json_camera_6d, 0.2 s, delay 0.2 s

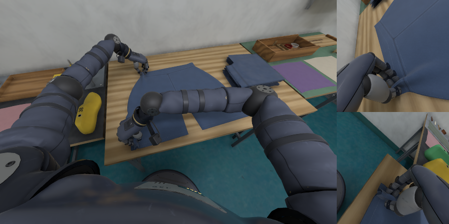R -143 122 486, -1 56 83, -95 25 -18, 12, tips 14 29 125, 21 55 127, 4 57 126, -13 50 122, -28 52 109. L -156 -246 733, 2 51 86, -95 27 -14, 8, tips 15 -31 125, 21 -55 125, 4 -53 126, -12 -51 122, -28 -52 109. Base. Head 12 56. Camera 488, 0 -56 -83
{"right": {"position": [-0.143, 0.122, 0.486], "rotation": [0.305, 0.792, -0.530, -0.952, 0.248, -0.177], "gripper": 0.012, "thumb": [0.014, 0.029, 0.125], "index": [0.021, 0.055, 0.127], "middle": [0.004, 0.057, 0.126], "ring": [-0.013, 0.050, 0.122], "little": [-0.028, 0.052, 0.109]}, "left": {"position": [-0.156, -0.246, 0.733], "rotation": [0.308, 0.817, -0.487, -0.951, 0.273, -0.143], "gripper": 0.008, "thumb": [0.015, -0.031, 0.125], "index": [0.021, -0.055, 0.125], "middle": [0.004, -0.053, 0.126], "ring": [-0.012, -0.051, 0.122], "little": [-0.028, -0.052, 0.109]}, "base": [0.000, 0.000, 0.000], "head": [0.209, 0.979]}

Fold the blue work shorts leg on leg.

{"right": {"position": [-0.141, 0.123, 0.490], "rotation": [0.304, 0.789, -0.533, -0.953, 0.250, -0.173], "gripper": 0.000, "thumb": [0.015, 0.033, 0.125], "index": [0.021, 0.053, 0.125], "middle": [0.004, 0.047, 0.125], "ring": [-0.013, 0.047, 0.122], "little": [-0.028, 0.050, 0.109]}, "left": {"position": [-0.156, -0.243, 0.739], "rotation": [0.306, 0.816, -0.490, -0.952, 0.270, -0.146], "gripper": 0.000, "thumb": [0.018, -0.064, 0.112], "index": [0.020, -0.040, 0.119], "middle": [0.005, -0.043, 0.121], "ring": [-0.012, -0.048, 0.122], "little": [-0.027, -0.050, 0.109]}, "base": [0.000, 0.000, 0.000], "head": [0.209, 0.979]}
